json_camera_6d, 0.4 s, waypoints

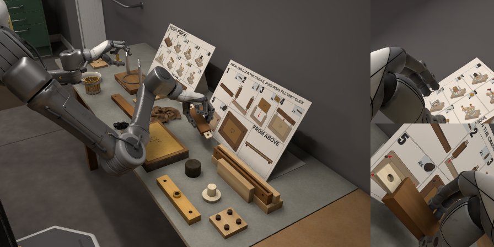R 58 -7 1307, 27 90 33, 92 -34 18, 33, tips 14 26 134, 26 73 135, 8 75 135, -11 47 60. L -266 -289 1544, 78 30 56, -51 82 27, 39, tips 14 -23 134, 26 -78 135, 6 -79 135, -11 -43 71. Base. Camera 791, 0 -85 -53
{"right": {"position": [0.058, -0.007, 1.307], "rotation": [-0.273, -0.258, 0.927, 0.923, -0.342, 0.177], "gripper": 0.033, "thumb": [0.014, 0.026, 0.134], "index": [0.026, 0.073, 0.135], "middle": [0.008, 0.075, 0.135], "ring": [-0.011, 0.047, 0.060]}, "left": {"position": [-0.266, -0.289, 1.544], "rotation": [0.373, 0.493, -0.786, -0.508, 0.817, 0.272], "gripper": 0.039, "thumb": [0.014, -0.023, 0.134], "index": [0.026, -0.078, 0.135], "middle": [0.006, -0.079, 0.135], "ring": [-0.011, -0.043, 0.071]}, "base": [0.000, 0.000, 0.000]}

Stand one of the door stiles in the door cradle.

{"right": {"position": [0.074, -0.017, 1.256], "rotation": [0.020, -0.608, 0.794, 0.939, -0.260, -0.223], "gripper": 0.018, "thumb": [0.018, 0.064, 0.119], "index": [0.024, 0.055, 0.130], "middle": [0.006, 0.056, 0.128], "ring": [-0.011, 0.047, 0.060]}, "left": {"position": [-0.266, -0.289, 1.543], "rotation": [0.374, 0.494, -0.785, -0.508, 0.817, 0.272], "gripper": 0.040, "thumb": [0.014, -0.023, 0.134], "index": [0.026, -0.078, 0.135], "middle": [0.006, -0.079, 0.135], "ring": [-0.011, -0.043, 0.071]}, "base": [0.000, 0.000, 0.000]}
